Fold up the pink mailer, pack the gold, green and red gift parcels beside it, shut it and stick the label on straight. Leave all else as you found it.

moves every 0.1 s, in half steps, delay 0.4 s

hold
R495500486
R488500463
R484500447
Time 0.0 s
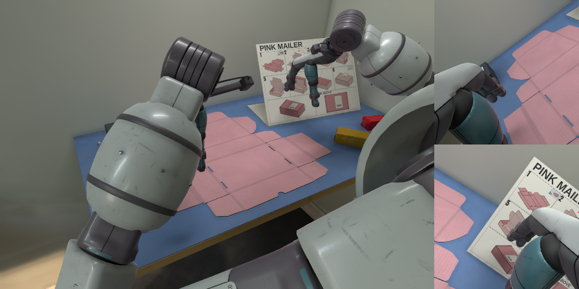C533 R567605479500600500460500591119t521486652i530630654m506630655e678604434 L480601391500600499540499408119t522514652i530370654m506370654e450617287

R481500444
R486500458
hold
R500500497
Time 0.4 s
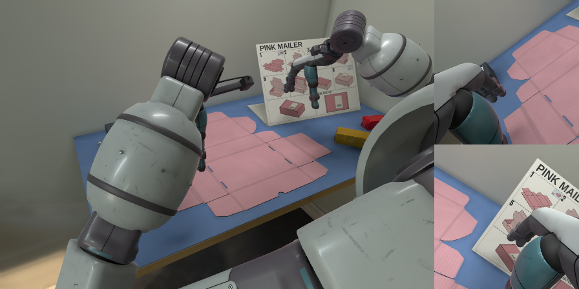C533 R565605474500600500460500591119t521486652i530630654m506630655e677605433 L480601391500600499540499408119t522514652i530370654m506370654e450617287

hold
hold
B496502499
B487508495
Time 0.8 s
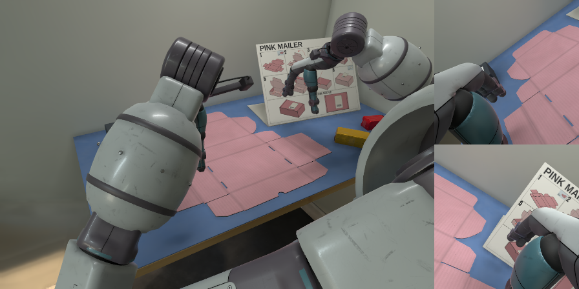C533 R563605467500600500460500591119t521486652i530630654m506630655e675606433 L480601391500600499540499408119t522514652i530370654m506370654e450617287

B475517490
B463525486
B454530483
B451532481
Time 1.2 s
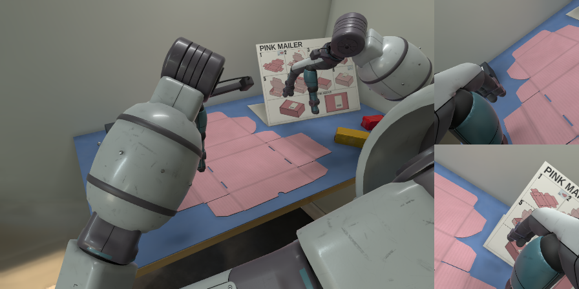C533 R564605466500600500460500592119t521486652i530630654m506630655e675606433 L480602391500600499540499408119t522514652i530370654m506370654e450617286

B452532481
B456529483
B464524486
B475516490
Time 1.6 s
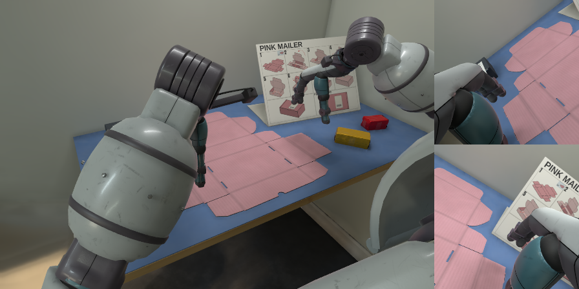C533 R568605448500600500464500593119t521486652i530630654m506630655e677606413 L481601377500600499536499407119t522514652i530370654m506370654e447617276

B488508495
hold
hold
hold
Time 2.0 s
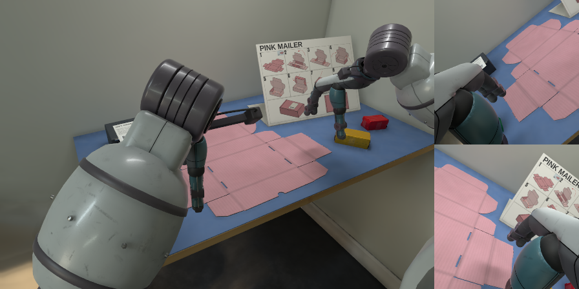C533 R571604428500600501468499595119t521486652i530630654m506630655e680606387 L481601361500600499531499405119t522514652i530370654m506370654e442617262

hold
R499496496
hold
hold
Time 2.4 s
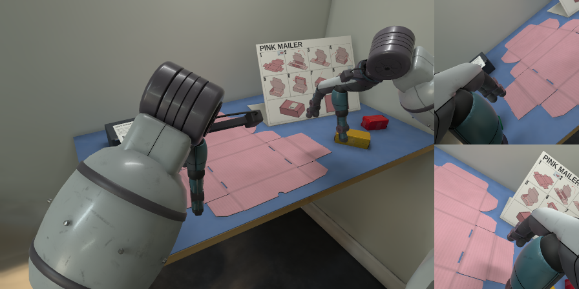C533 R572605428500600500469500595119t521486652i530630654m506630655e680606383 L482602361500600499531499405119t522514652i530370654m506370654e441617259

hold
hold
hold
Li499500500m500503500
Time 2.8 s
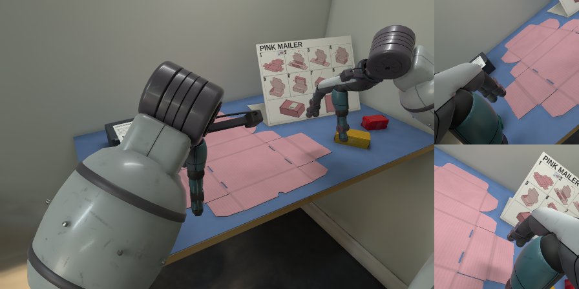C533 R572605428500600500469500595119t521486652i530630654m506630655e680606383 L482601361500600499531499405119t522514652i530370654m506370654e441617259

Li497500500m500524497
Li494500500m501558479
Li493500499m502567450
Lm502546446
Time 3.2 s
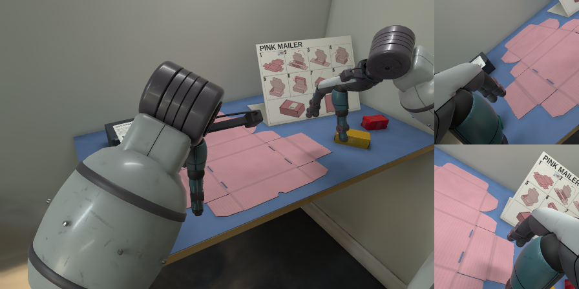C533 R572605428500600500469500595119t521486652i530630654m506630655e680606383 L482601360500600499531499405119t522514652i530370654m506370654e441617259

Lm502517462
hold
hold
hold
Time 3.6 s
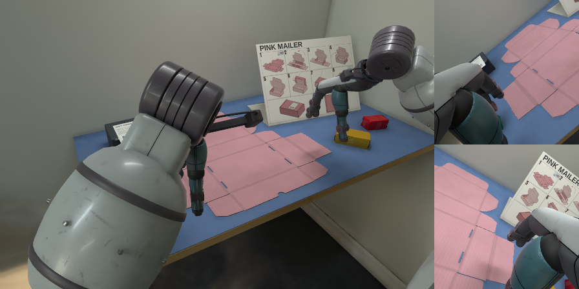C533 R572605428500600500469500595119t521486652i530630654m506630655e680606383 L482601360500600499531499405088t522514652i523373654m507438619e441617259

Ri499500500m500497500 Lm500500499
Ri497500500m500476497
Ri494500500m501442479
Ri493500499m502433450
Rm502454446
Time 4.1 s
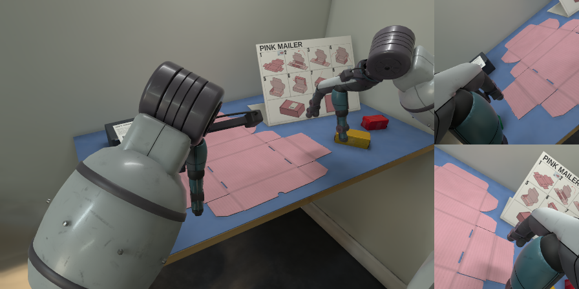C533 R572605428500600500469500595119t521486652i530630654m506630655e680606383 L482601360500600499531499405083t522514652i522374654m509445594e441617259

Rm502483462
hold
hold
R466496474500496500500i499499500 L506498530500516500500t500499500i500501500e483472505
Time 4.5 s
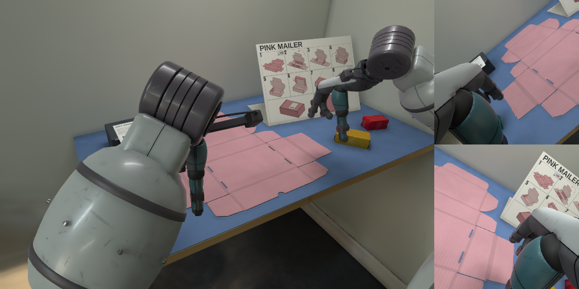C533 R572605428500600500469500595088t521486652i523627654m507562619e680606383 L482601360500600499531499405083t522514652i522374654m509445593e441617259

R432494449501492501500t500504501i499496500 L513496559501532499500t500496501i500505500e479464522
R415502436503492500500t500507501i500493500m500500499 L511500571501538499500t500493501i500507500
R415516436503492500500t500510501i500493499 L511506571503540497500t500491501i500506499
R419522438503490500500t500510501i500493499 L514508571504540499500t500490500i500506498
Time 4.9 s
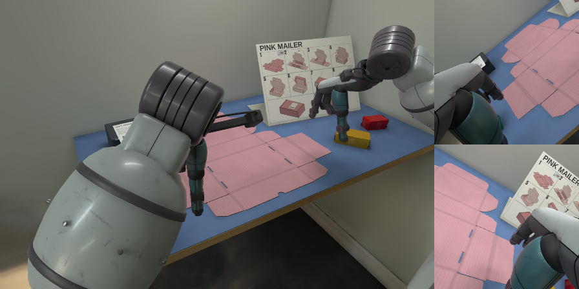C533 R571605427500600500469500595083t521486652i522625654m509555594e680606383 L482601361500600499530499405083t522514652i522375654m509445593e441617259

R422530438501490501500t500510500i500493499e439520501 L515512570504540499500t499490500i499507499
R424536440501492501500t500511500i500492500 L515516570503540497500t499489500i499508500
R425542441501492501500t500511500i500490496 L514518569503540497500t500489500i500510496
R428548444501492501500t500509499i501490490 L514520569504540499500t500490498i501510490
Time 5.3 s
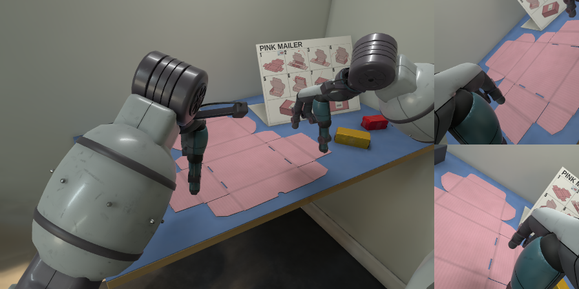C533 R552607412499600502462498592067t522497653i521614655m509555593e663611385 L485602378500600500498500400067t522503653i522387655m509445593e440613269

R430552447501490501500t500509493i502490485 L514524569504540499500t501490492i502510485
R435558449501490501500t502510486i503491485e460528482 L514526569504538499500t502489484i502509485
R441560453501492501500t502510483i501496492e467526481 L512526567503538497500t503490483i502504492
R463540471501496501500t501505489i501497496 L512528564501538499500t501496490i501503496
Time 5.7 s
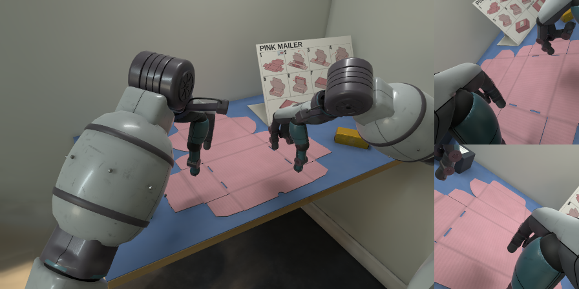C533 R538614401499600503457496590050t522508653i522603652m509555593e653615385 L487605390501600500473500404049t521491653i522398652m509445593e443614278

Rt500505493 L514532563503540500500t500497496i500499500
R500500500t500503500i500497499m500500499 L514532563504540499500t500497500i500502499m500500499
Rt500500499i500499500m500499500 L513536561503538500500t500500499i500500499m500501500
Rt500499500 L511538560503538500500t500500501i500501500
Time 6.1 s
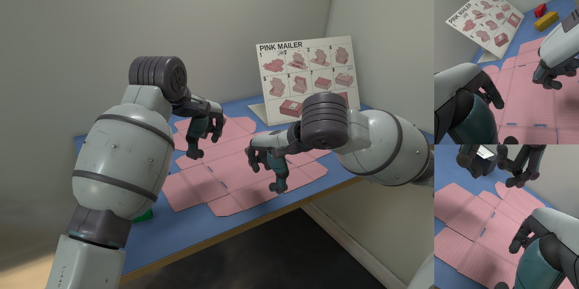C533 R525626390498600504452496587031t524522638i524592636m509555593e643621381 L490611405503600501446502416030t524477636i524408636m509445593e447615290

Rt501504499i501496499m500500498 L510540559503538500500t501495497i501505498m500500498
Rt500501498i500501500m500501500 L510542556503538500500t500500498i500501500m500499500
Rm500500501 L510540550503536500500t500500499i500501500
Rt500499499 L507526531501522501500t500502500i500497501
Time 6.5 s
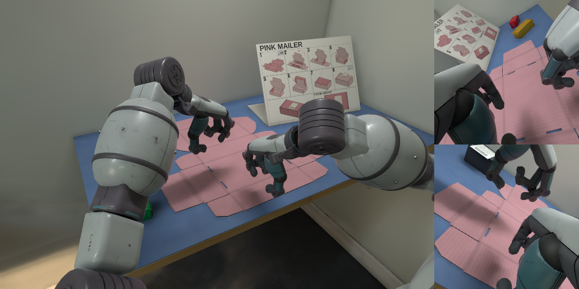C533 R524627390498600505452495587028t524524635i525590635m509554592e642622380 L493618418504600502424504435028t524476635i525409635m509446593e454614303

Li500498500m500500501
L500498500500500500500
hold
L500500500
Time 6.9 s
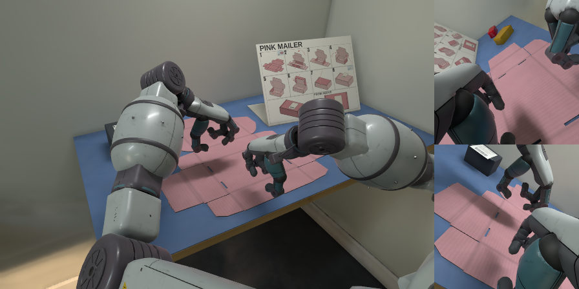C533 R524627390498600505451495587027t524525633i525590635m509554593e643622380 L495627429505600502409506458026t524474633i525411635m509445592e461612316

hold
hold
Li504506503m499507498
Li505511496
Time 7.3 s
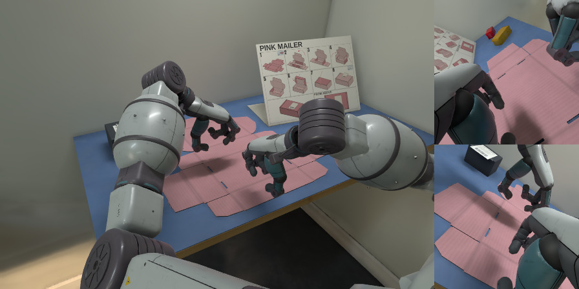C533 R524627390498600505451495587027t524525633i525591635m509554593e643622380 L495627430505600502409505459027t524475633i525409635m509445593e462611318

Li504511496m499506499
Li503511495m500503502
Li502511494m500502504
Li502510494m500502504
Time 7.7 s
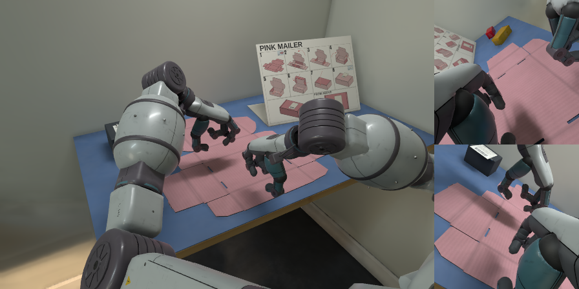C533 R524627390498600505451495587027t524525633i525591635m509554593e643622380 L495627430505600502409505459024t524475633i527412636m508449592e462611318

Li500510493m500502504
Li500509493m500502504
Li499508493m500502504
Li499508494m500502504
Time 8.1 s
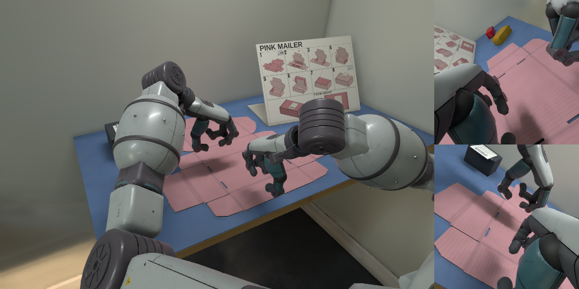C533 R524627390498600505451495587027t524525633i525591635m509554593e643622380 L495627430505600502409505459014t524475633i531427628m508454595e462611318

Li499507496m500502503
Li499507496m500501502
Ri504494503m499493499 Li499507496
Li499507495
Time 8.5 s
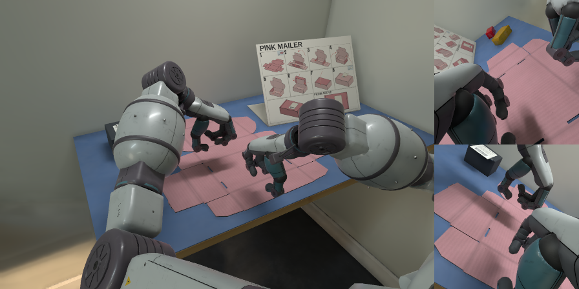C533 R524627390498600505451495587027t524525633i525591635m509554593e643622380 L495627430505600502409505459007t524475633i531438620m508457600e462611318

Ri504488496m499494500 Li500507495
Ri503488495m500497503 Li500506495
Ri503488495m500498504 Li500506495
Ri502489494m500498504 Li499506494
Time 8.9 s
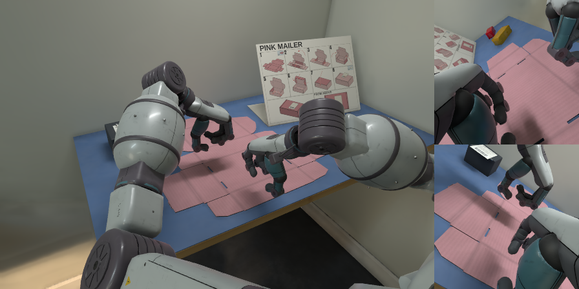C533 R524627390498600505451495587023t524525633i527588637m508550593e643622380 L495627430505600502409505459002t524475633i530448614m508458603e462611318

Ri500490493m500498504 Li499505495
Ri499490493m500498504
Ri499491492m500498504
Ri500491492m500498503
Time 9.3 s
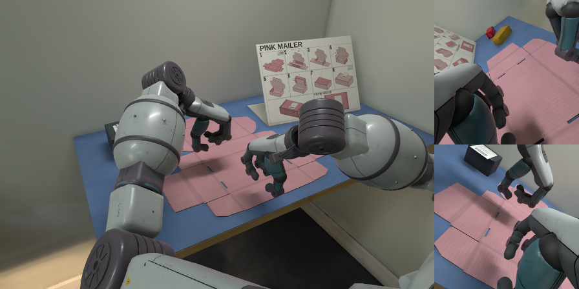C533 R524627390498600505451495587013t524525633i532572631m508545597e643622380 L495627430505600502409505459000t524475633i530457607m508458603e462611318

Ri500492492m500499502
Ri501493494
Ri499493494
R498504504i499493495 L500506500
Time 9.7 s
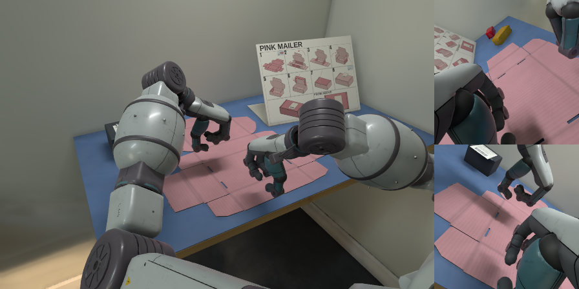C533 R524627390498600505451495587006t524525633i530561622m508543601e643622380 L495627430505600502409505459000t524475633i529460604m508458603e462611318

R492532524i499493495 L501538501
R485560540i499494495 L504570502
R486564535i499494494 L504572502
R493552520i499494494e515512489 L500548503501500501500
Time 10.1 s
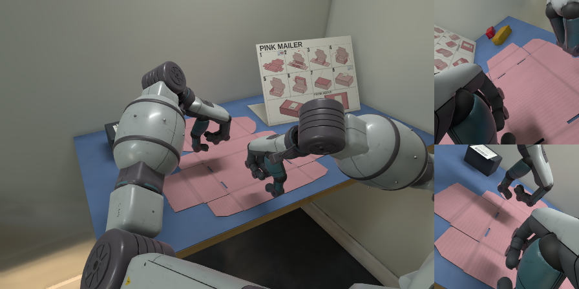C533 R524627390498600505451495587001t524525633i531551614m508542603e643622380 L495627430505600502409505459000t524475633i529460604m508458603e462611318

R498540507e516510491 L500532500
R501532501e513510491 L501528499
R500522500e507510493 L501522499
hold
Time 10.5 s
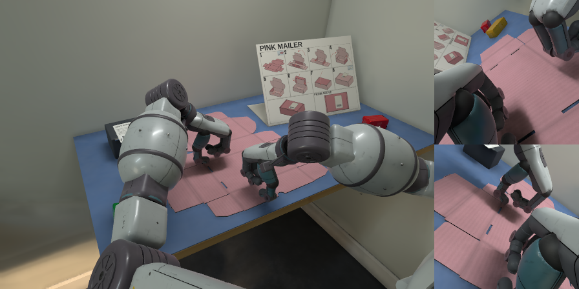C533 R521637397498600504451496587000t524525633i529543607m508542603e644625378 L496640430505600502409505459000t524475633i529460604m508458603e464616316

hold
hold
R502502496 L501524501494500508500
R506488486 L501530501489500518500
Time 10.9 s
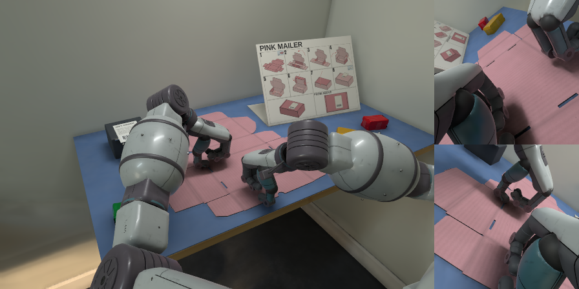C533 R521641397498600504451495587000t523527631i529540604m508542603e645626377 L495642430504600503409504459000t523474632i529460604m508458603e465617315

R513486472 L503532500489500524500
R519494464 L500536497489500524500
R513512475 L500538497489498524500
R502522493500498500500 L500540497488498522500
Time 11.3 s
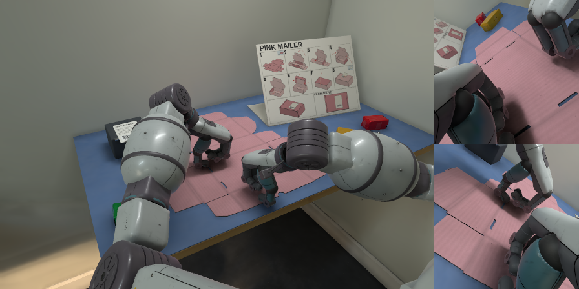C533 R522641396498600504451496587000t524526633i529540604m508542603e645626377 L495643430498600500409498459000t523474631i529460604m508458603e464616316

R494518508e504498502 L500538497492500512500
R492510515 L499536499
R491506519
R491506519 L497536497496500498500m500499501
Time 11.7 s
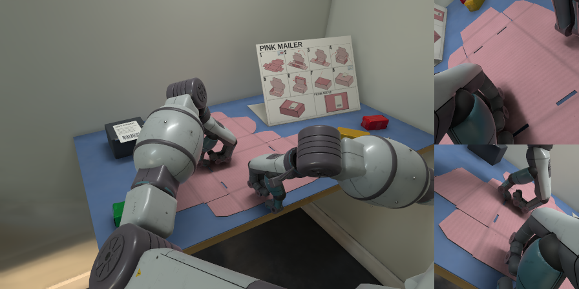C533 R525640390497600505451494587000t524526633i529540604m508542603e647628375 L494645429479597492412478459000t522473629i529460604m508458603e465612320

R489506521 Lm501498502
R491506519
hold
R494506511 Lm500497503
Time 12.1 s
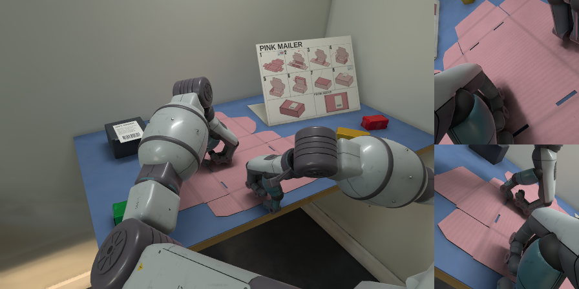C533 R524641392497600505451495587000t524525633i529540604m508542603e647627376 L494645429475596491412473460000t522473630i529460604m508458602e465611322

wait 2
R495500513
R494492514
R494484514
R492480512
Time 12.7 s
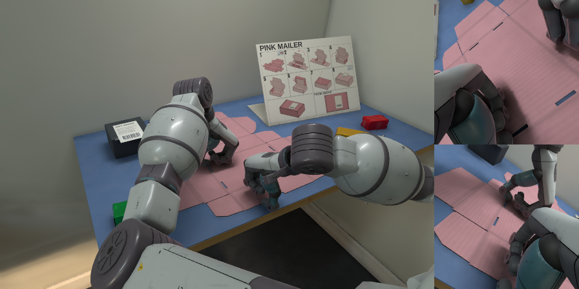C533 R523641393497600505451495587000t524523634i529540604m508542603e646627376 L494645429475596491412473460000t521473630i529460604m509458603e465611322

R491480514
R492480515
R491478519
R489474521500502500500e487480515
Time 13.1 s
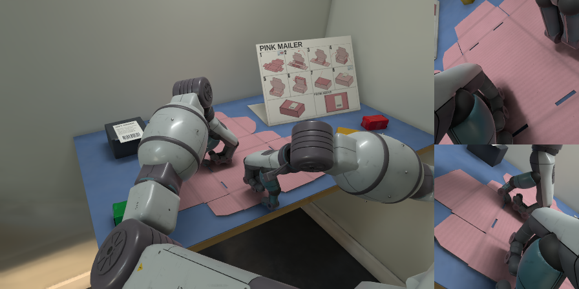C533 R522639394497600505451495587000t524522635i529540604m508542603e646626377 L494645429475596491412474460000t521473630i529460604m509457603e465611322

R486472526
R483472532
R483474532
R485474525
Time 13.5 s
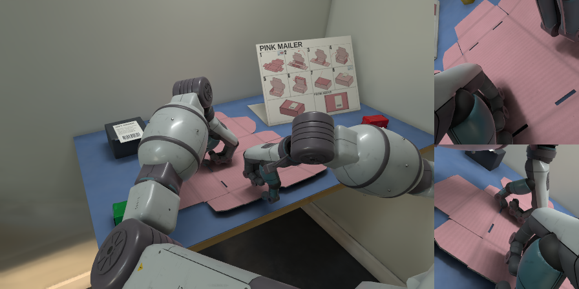C533 R522634395497600505451495587000t524520636i529540604m508542603e644623379 L494645429475596491412473460000t521473630i529460604m509457603e465611322

R491484517
hold
hold
hold
